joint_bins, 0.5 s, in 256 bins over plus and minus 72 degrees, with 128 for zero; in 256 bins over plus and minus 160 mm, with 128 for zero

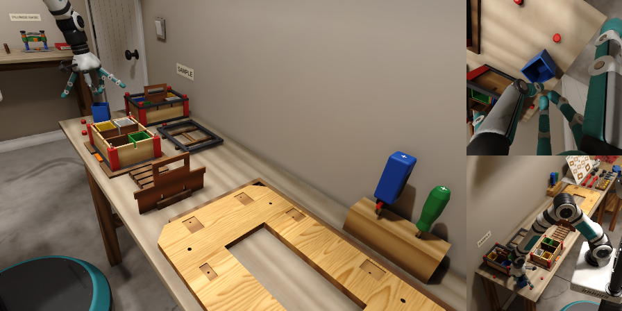R joints -24 30 119 -20 27 -12, 510 155 114, 14 -11 -98, 60 80 0, 13, tips 0 -14 147, 112 -36 130, 9 12 147, -9 12 147, -112 -37 130. Torso joints 798. Base. Camera 19 -942 484, 68 53 -51, 64 -77 7

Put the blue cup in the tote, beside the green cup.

128 129 128 127 127 129 20 128 128 128 128 128 128 128 128 128 128 128 128 128 128 128 128 128 128 128
